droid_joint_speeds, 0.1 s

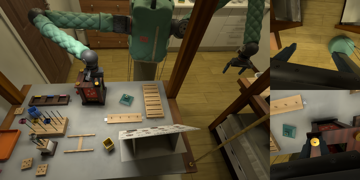R joints 121 69 -119 132 -82 83 47, 555 -324 235, 0 0 -100, 22 -98 0, 24. L joints 33 136 -63 135 107 -51 3, 289 659 205, 0 0 -100, 0 -100 0, 110. Torso joints 652. Base. Camera 1149 -37 937, -63 -3 -78, -10 99 3

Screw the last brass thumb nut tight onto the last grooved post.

[0.01, 0.00, -0.01, 0.00, 0.00, -0.01, 1.94, 0.91, 0.00, 0.00, 0.00, 0.00, 0.00, 0.00, 0.00, 0.00, -0.001, 0.000, 0.000, 0.00]
